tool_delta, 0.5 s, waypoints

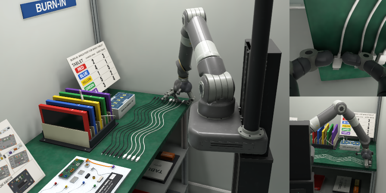R 192 848 1740, -1 98 20, -89 -10 45, 13, tips 0 -20 158, 30 125 157, 0 17 160, -30 125 157. Base. Camera 854, -2 41 91, 100 6 0

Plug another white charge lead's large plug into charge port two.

R497503499504490518500t500500500i500500500m500500501r500500500 B500500500
